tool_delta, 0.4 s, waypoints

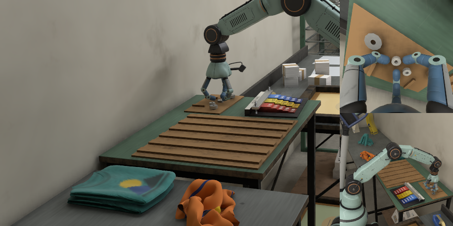R 153 545 2073, 0 100 0, -45 0 -89, 32, tips 0 -24 132, 20 12 132, -20 12 132. Base. Camera 559, -2 27 96, 100 7 0

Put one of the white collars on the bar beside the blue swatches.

R500500512500500500495t500502499i496498499m502499499 B500500500
